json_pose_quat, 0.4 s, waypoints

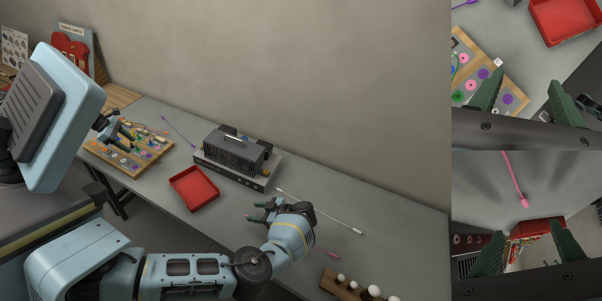R 520 -393 54, -7 83 -56, -100 -8 -1, 60. L 437 165 198, 34 -47 -81, -82 -57 -1, 60. Base. Camera 55 -575 864, 60 40 -70, 55 -84 -1
{"right": {"position": [0.520, -0.393, 0.054], "rotation": [0.320, -0.650, 0.597, 0.344], "gripper": 0.060}, "left": {"position": [0.437, 0.165, 0.198], "rotation": [0.138, 0.844, -0.441, 0.272], "gripper": 0.060}, "base": [0.000, 0.000, 0.000]}

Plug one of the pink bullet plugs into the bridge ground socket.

{"right": {"position": [0.516, -0.386, 0.011], "rotation": [0.319, -0.649, 0.601, 0.341], "gripper": 0.022}}
